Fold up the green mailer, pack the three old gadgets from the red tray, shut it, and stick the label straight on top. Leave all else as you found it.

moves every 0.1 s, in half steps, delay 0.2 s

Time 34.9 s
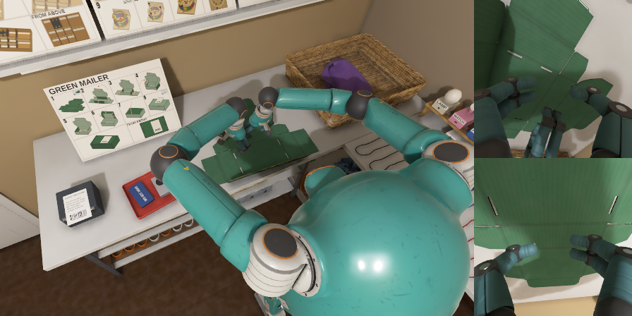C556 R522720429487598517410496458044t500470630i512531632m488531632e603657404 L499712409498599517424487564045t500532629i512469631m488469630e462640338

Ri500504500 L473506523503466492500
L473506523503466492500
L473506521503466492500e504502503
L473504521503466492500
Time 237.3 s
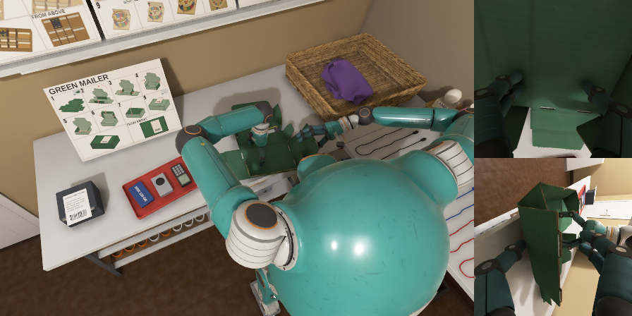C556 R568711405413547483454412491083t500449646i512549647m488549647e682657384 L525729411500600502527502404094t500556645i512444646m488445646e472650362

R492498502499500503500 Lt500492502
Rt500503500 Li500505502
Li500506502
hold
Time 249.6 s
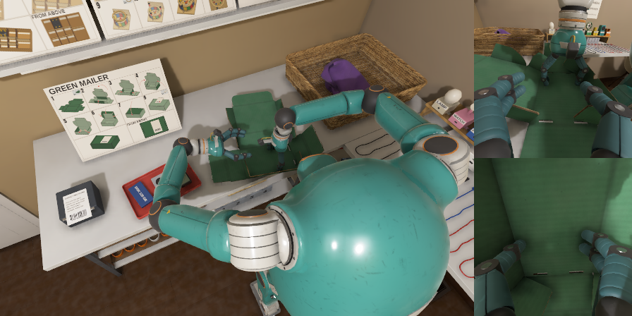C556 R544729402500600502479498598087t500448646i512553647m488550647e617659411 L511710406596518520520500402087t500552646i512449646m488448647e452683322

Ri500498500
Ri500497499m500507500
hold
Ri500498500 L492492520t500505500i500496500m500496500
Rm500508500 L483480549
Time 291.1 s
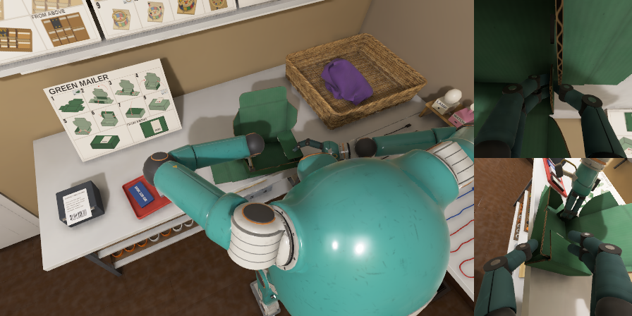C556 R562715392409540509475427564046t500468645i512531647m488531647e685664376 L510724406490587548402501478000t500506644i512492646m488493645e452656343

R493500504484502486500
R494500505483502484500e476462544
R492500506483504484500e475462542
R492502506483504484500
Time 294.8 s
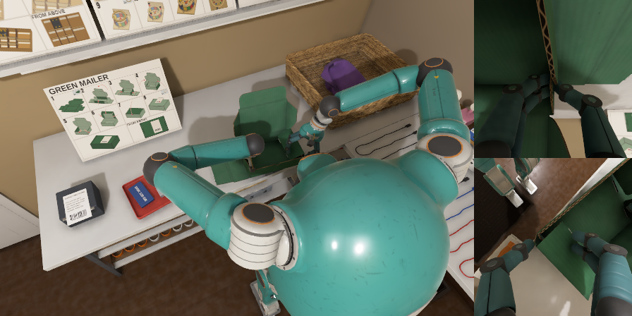C556 R565719401471595486408477531059t500461645i512537646m488537647e649632410 L510725406490587548402501478000t500506645i512492646m488493645e452656343

hold
hold
hold
R499504503503500489500t500505500i500495500m500499500
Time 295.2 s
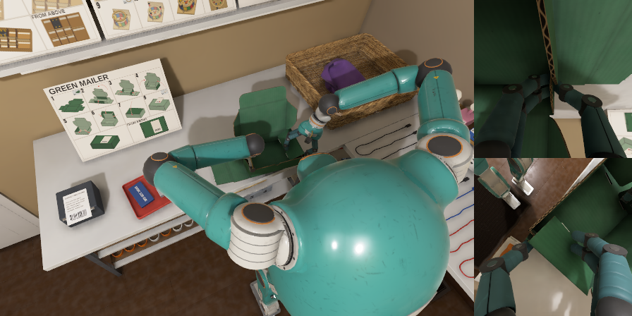C556 R564719403470594487410476536058t500461645i512537646m488536647e649632410 L510725406490587548402501478000t500506645i512492646m488493645e452656343

R498506501508496480500
R496506500509492478500t500505500i500495500e447486516
R494506501510490477500t500505500i500495500m500499500
R495508503513490477500t500505500i500495500
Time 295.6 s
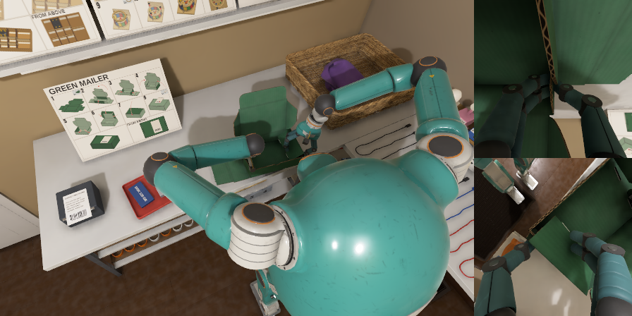C556 R564720403479597490407483533052t500465646i512533646m488536647e645632411 L510725406490587548402501478000t500506645i512492646m488493645e452656343

R495508503512492480500t500500499i500495500
R495508503513490482500t500498500i500495500
R495508503516488483500t500498500i500495500
R496510502515486485500i500495500
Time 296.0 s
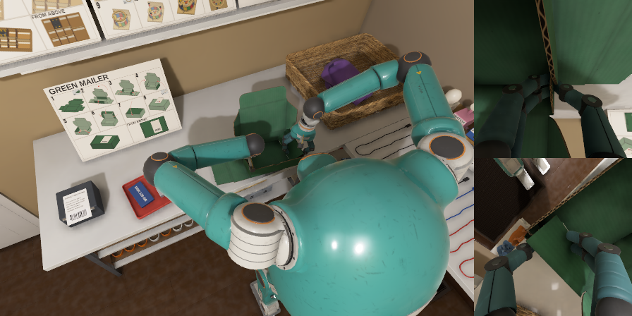C556 R563721404496600500403496524047t500467645i512527646m488536647e631629414 L510725406490587548402501478000t500506645i512492646m488493646e452656343

R498508501514484488500i500495500
R504508500513478495500t500506499i500497499m500496499
R505506497513472500500i500497499m500496499
R506506499511470499500
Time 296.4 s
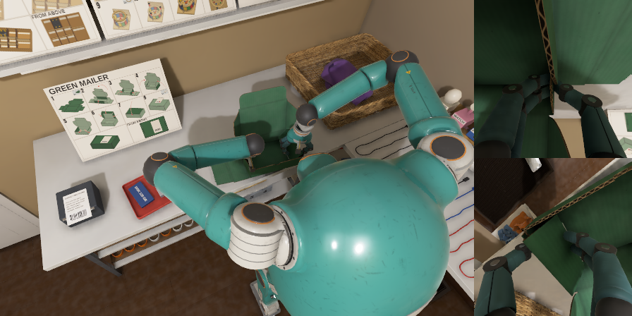C556 R563723405503599511401502513046t500467645i512524647m488536647e625629415 L510725406490587548402501478000t500506645i512492646m488493646e452656343

R504504500510470497500
R504504500506472499500
R507504501504472500500t500503500i500494499m500497500
R510504502502472499500
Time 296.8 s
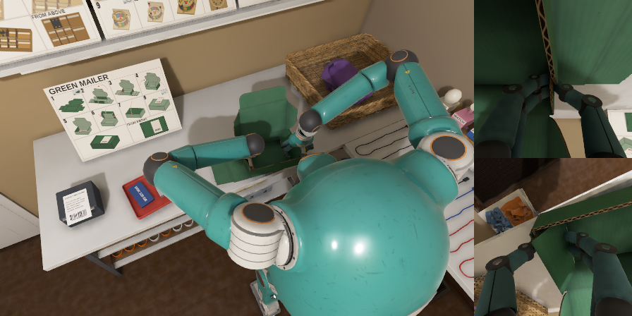C556 R564724405500598519400502491039t500472645i512524646m488532646e624629415 L510725406490587548402501478000t500506645i512492646m488493646e452656343

R508502503502474499500t500503500m500497500e508488498
R505500502502484499500t500503500i500493499m500497500
Ri500492499m500497500
Rt500502500m500497500
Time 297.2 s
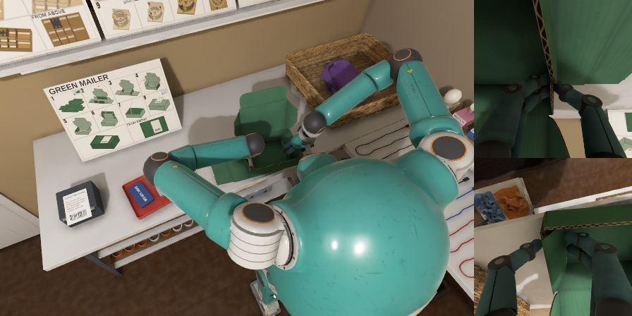C556 R565724405496598521404502472034t500475644i512524647m488529646e626627415 L510725406490587548402501479000t500506645i512492646m488493646e452656343

Rt500502500i500491499m500497500
hold
Ri500492498m500499500
Ri500492498
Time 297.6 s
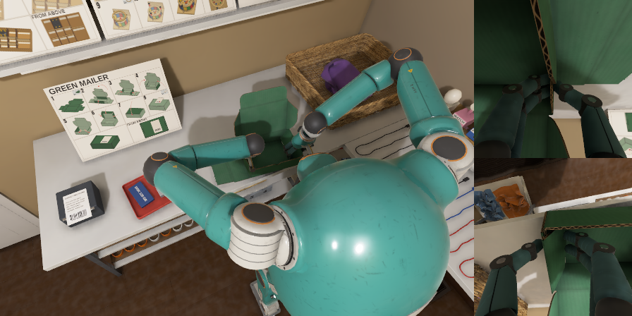C556 R565724405496598521404503471030t500478644i512523647m488526646e626627415 L510725406490587548402501479000t500506645i512492646m488493646e452656343

hold
Rt500502500i500490498m500498500
hold
Rm500498500
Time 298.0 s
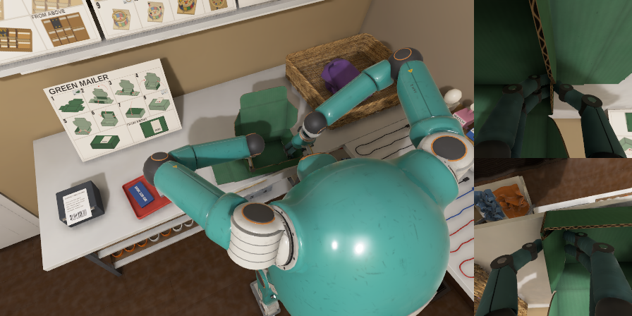C556 R565724405496598521404503471028t500479644i512523647m488525646e626627415 L510725406490587548402501479000t500506645i512492646m488493646e452656343

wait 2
R501504502
R498506501
R498508501t500501499
R500510500t500503499m500499500
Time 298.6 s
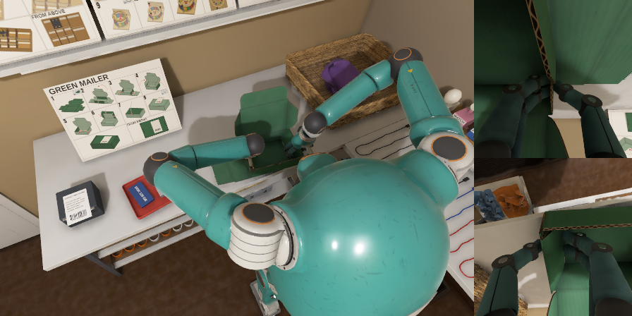C556 R565724405496598521404503471025t500480645i512521647m488523646e626627415 L510725406490587548402501479000t500506645i512492646m488493646e452656343

R500510500t500504498
R500510500t500505498m500498499
Rt500507498i500492498m500497499
Rt500508498m500496499
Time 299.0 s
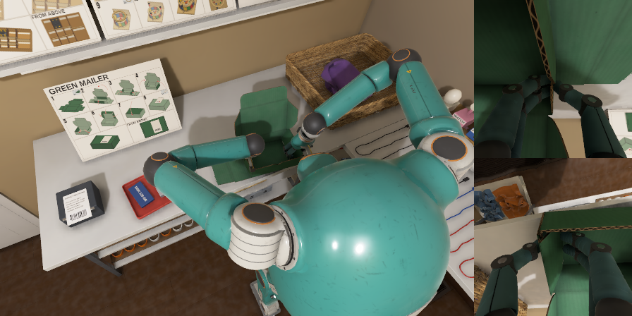C556 R565725405496598521404503471024t500479644i512518646m488523646e626627415 L510725406490587548402501479000t500506645i512492646m488493646e452656343

Rt500508498i500492498
R500506500t500509498i500491498m500497500
Rt500509497i500490497m500497499
Rt500510497i500489497m500497499
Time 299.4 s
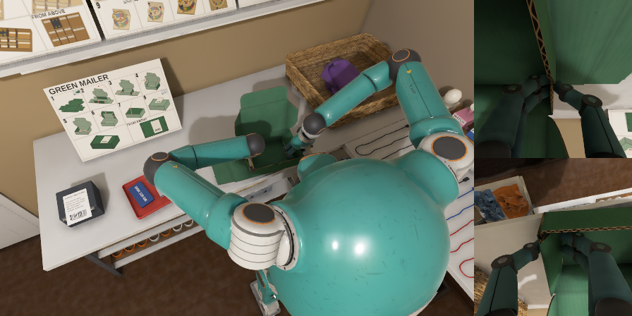C556 R565725405497598521404503471021t500481644i512517646m488519645e625628415 L510725406490587548402501479000t500506645i512492646m488493646e452656343

Rt500511496i500488497m500496499
Lt500487494i500516492m500510496
Rt500512495i500487496m500497499 L498506501t500498499i500503499m500502499
Rt500513495i500486496m500496499 L498504501t500501500i500499500m500499500
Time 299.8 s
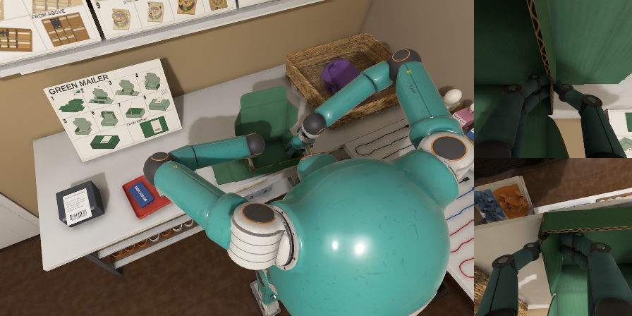C556 R565725405497598521404503471018t500482644i512517646m488517644e626628415 L510725406490587548402501479000t500506645i512492646m488493646e452656343

Rt500514495 Lt500502500i500498500m500498500
Rt500515495i500485496m500495499 L498502501t500503500i500497500m500497500
Lt500507500i500494500m500494500
Rt500516494i500484494m500494498 L498492501t500515500i500488500m500487500
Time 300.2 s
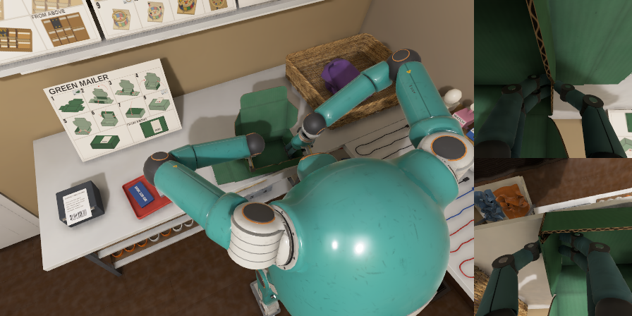C556 R565725405497598521404503471016t500482643i512516646m488515644e626628415 L510725406490588547402501479001t500509645i512490646m488491646e452656344

Rt500517493i500482493m500492497 L498480501t500512500i500490500m500489500
L501460502
Rt500518492i500480492m500491496 L504430503
L508420503498500496500
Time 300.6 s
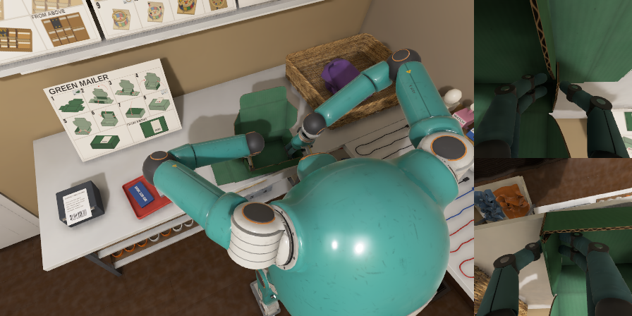C556 R565725405497598521404503471014t500484643i512516647m488515644e626628415 L510723406490588547402501479022t500521645i512481646m488481646e452655344

Rt500519492i500479492m500490496 L519438506494502485500
L530464509491504473500
Rt500520491i500478491m500489496 L535482511490504467500
Rt500520490i500477490m500488495 L540490511491504466500
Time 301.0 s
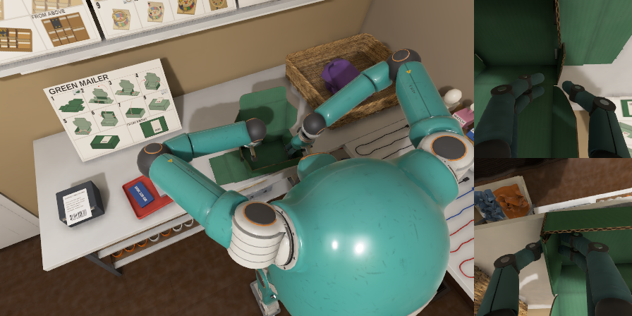C556 R565725405497598521404503471013t500485643i512515647m488514644e626628415 L512708406495589546402505479028t500523645i512478646m488478646e450647344

L542494512491506466500
L544494511491506464500
L542492512491506464500
L542492512491506464500e504514498
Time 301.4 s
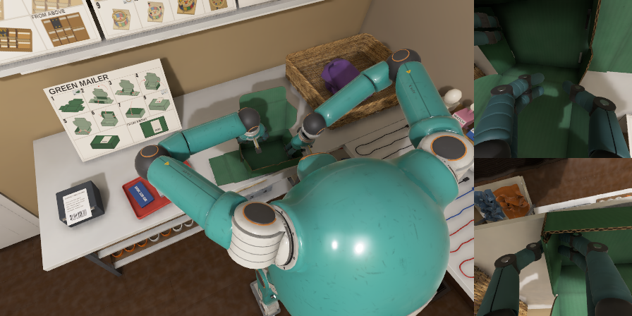C556 R565725405497598521404503471012t500485643i512515647m488514644e626628415 L521705409519590540406528482028t500523645i512478646m488478646e449648343

L541494510489504465500
L541494510490504467500
L544494511491506466500
L542494512491506464500
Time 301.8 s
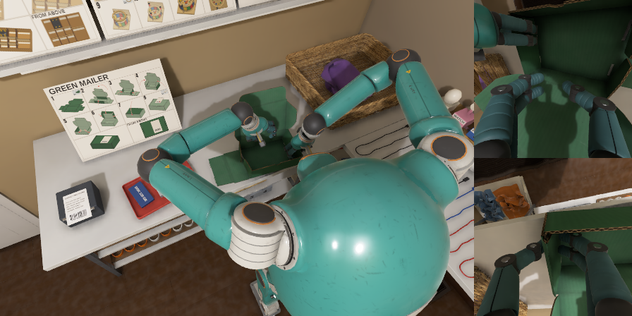C556 R565725405497598521404503471012t500486643i512515647m488514644e625628415 L531702411544584532416551482028t500523645i512478646m488478646e450652343

L542496512491504464500
L548500514493504465500
L557506515499504464500
L570514518505502466500
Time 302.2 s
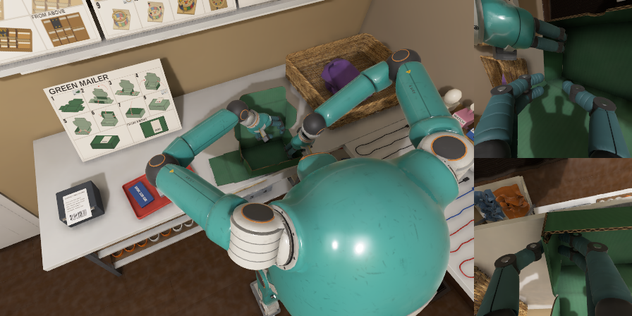C556 R565725405497598521404503471012t500486643i512515647m488514644e625628415 L541701414565572525431570481028t500523645i512478646m488478646e454660343

L582522523507500469500
L576520521507500474500
L542512512
Rt500518492m500488495 L511502503
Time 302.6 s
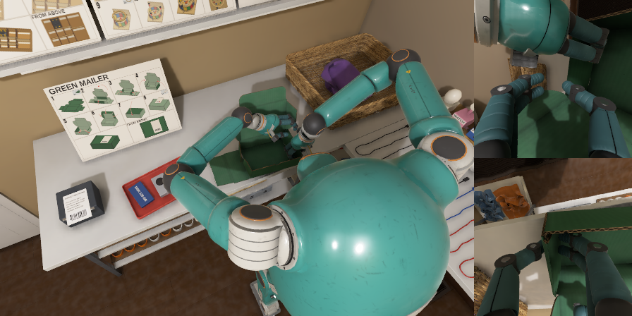C556 R565725405497598521404503471011t500486643i512515647m488514644e625628415 L556703418582553524450585484028t500523645i512478646m488478646e464673345

hold
hold
hold
hold
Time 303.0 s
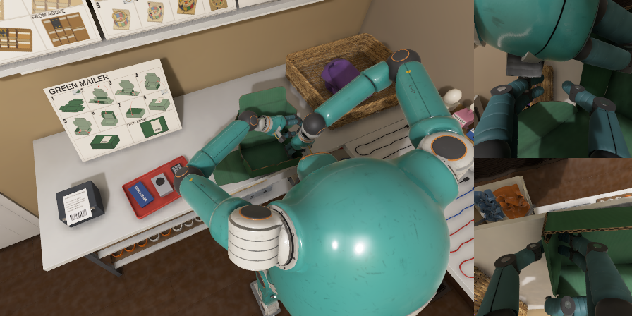C556 R565725405497598521404503471011t500486643i512514647m488514644e625628415 L562704420584547525455588486028t500523645i512478646m488478646e468677345

L499500498
L501500497
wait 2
L500510500e497502499
L499520498502498499500e497508495
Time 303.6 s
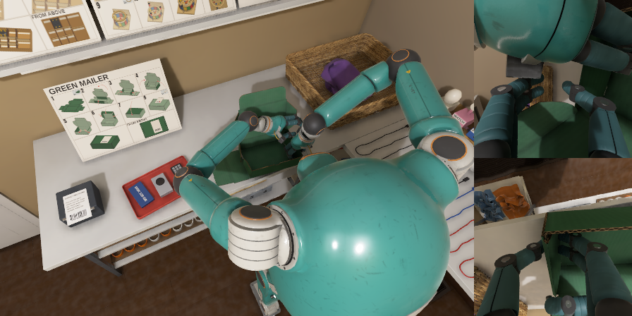C556 R565725405497598521404503471011t500486643i512514647m488514644e625628415 L562704420584548525455588486028t500523645i512478646m488478646e468677345

L497526499502496499500e500512491
L497522499
L500514500
Rm500487494
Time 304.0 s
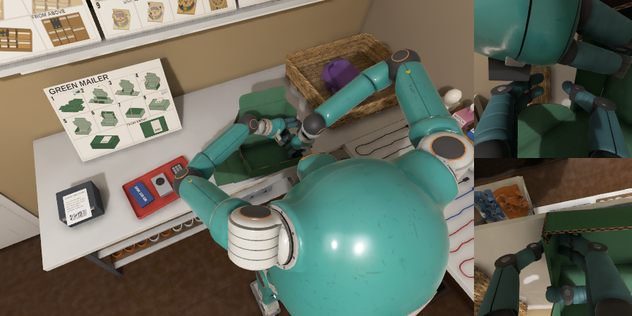C556 R565725405497598521404503471011t500486643i512514647m488514644e625628415 L562708419584547527455588486028t500523645i512478646m488478646e468678344

Lt500505502
hold
Rt500515494i500479490m500489495 L500506500t500507503m500500501
Rt500510497i500483493m500493497 L497508499t500508503
Rt500507498i500486494m500496498 L495512498t500509503
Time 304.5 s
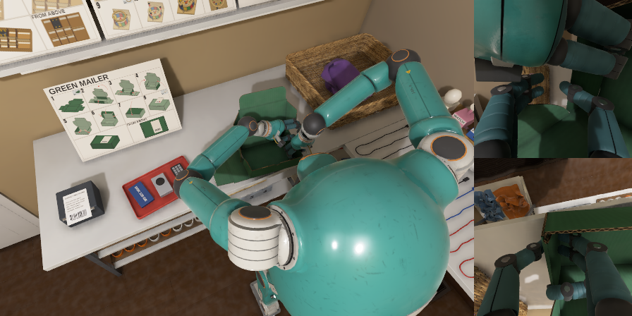C556 R565725405497598521404503471011t500486643i512514647m488513644e625628415 L561709419584547527455588486023t500519644i512478646m488478646e468679344

Rt500505499i500488495m500497499 Lt500510503
Rt500504500i500489496m500499499 Lt500512503
Rt500503500i500490497 Lt500513503
Rt500503500i500491497m500501500 Lt500515503
Rt500506498i500490496m500499500 Lt500516503
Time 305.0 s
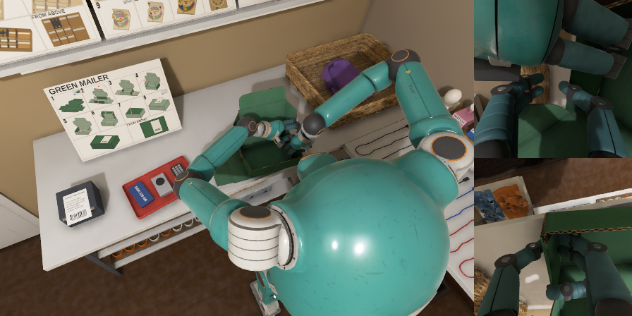C556 R565725405497598521404503471013t500484645i512514647m488514644e625628415 L561709419584546527456589486022t500517644i512478646m488478647e468679343

Rt500514494i500484493m500493497 Lt500517503
Rt500521489i500479490m500489496 Lt500517503
Ri500479490 Lt500518503
Rt500521490i500478490m500489496
Rt500519491 Lt500518504
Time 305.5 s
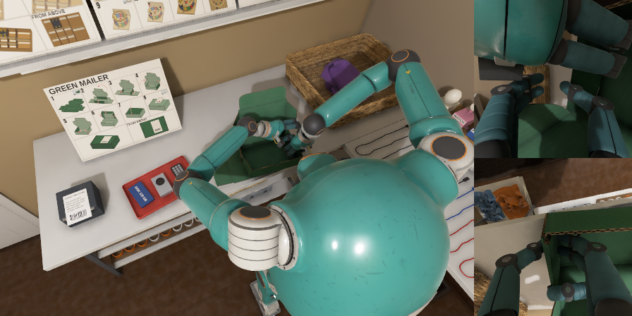C556 R565726405497598521404503471009t500486643i512512646m488512643e625628415 L561709419584546527456589486024t500519644i512478646m488478647e468679343

Lt500518504
Lt500519504
Rt500517493i500481491m500491497 Lt500519503
Rt500512496i500485494m500496499 L495518498t500519503
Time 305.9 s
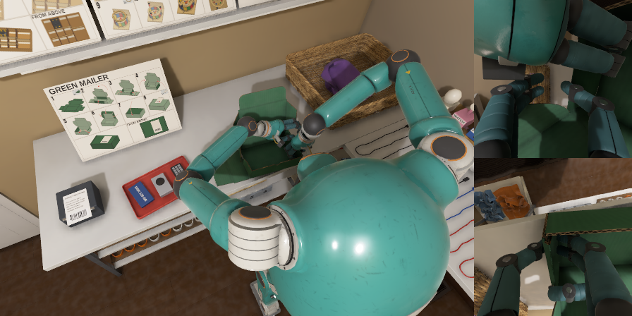C556 R565726405497598521404503471007t500487643i512511646m488511643e625628415 L561709419584546527456589486025t500521645i512478646m488478647e468679343

Rt500508498i500488495m500498500 L495522498t500520503
Rt500506498i500490496m500499500
Rt500504498i500491496m500501500
Rt500503499i500492497 L495520498498500501500t500522503
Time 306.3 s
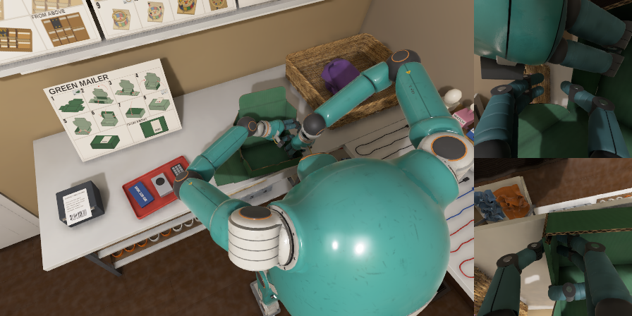C556 R565726405497598521404503471008t500486644i512511647m488512644e625628415 L561709419584546528456589486025t500520645i512478646m488478647e468679343

Ri500493497m500501500
Rm500502501
Rt500505498i500493497m500501500 Lt500523503
Rt500514494i500488494m500495498
Rt500522489i500481491m500488495
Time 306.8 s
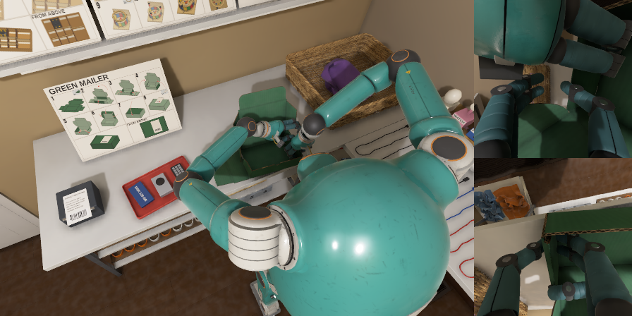C556 R565726405497598521404503471010t500485644i512511647m488513644e625628415 L561709419585545528457589486025t500520644i512478646m488478647e468680343

Lt500523504
Rt500520490i500481491m500490496 Lt500523504
Ri500481491 Lt500523504
hold
